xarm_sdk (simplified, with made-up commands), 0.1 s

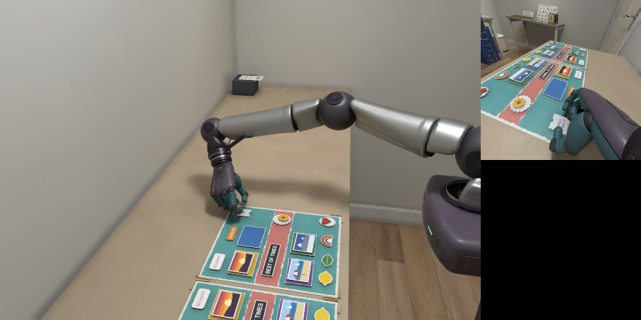R 593 -75 799, -47 0 -88, 0 100 1, 21, tips 17 22 106, 17 72 108, 7 44 74, -10 41 64, -22 39 58. Base. Camera 365 884 1439, 21 -87 -45, -97 -23 -2
arm.set_servo_cartesian([593.3, -74.7, 798.6, 179.6, -28.1, -179.7])
arm.set_gripper_position(186)
arm.move_thumb(17.0, 21.7, 106.0)
arm.move_index(16.7, 71.9, 107.5)
arm.move_middle(6.6, 43.6, 73.5)
arm.move_ring(-10.0, 41.3, 64.0)
arm.move_little(-21.9, 39.2, 57.6)
base.move(0.0, 0.0, 0.0)

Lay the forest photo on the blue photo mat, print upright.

arm.set_servo_cartesian([593.4, -75.4, 818.9, 179.7, -28.1, -179.7])
arm.set_gripper_position(190)
arm.move_thumb(17.0, 21.8, 105.9)
arm.move_index(16.6, 71.9, 107.5)
arm.move_middle(6.6, 43.8, 74.5)
arm.move_ring(-10.0, 40.3, 65.0)
arm.move_little(-20.9, 39.2, 59.6)
base.move(0.0, -0.2, 0.0)
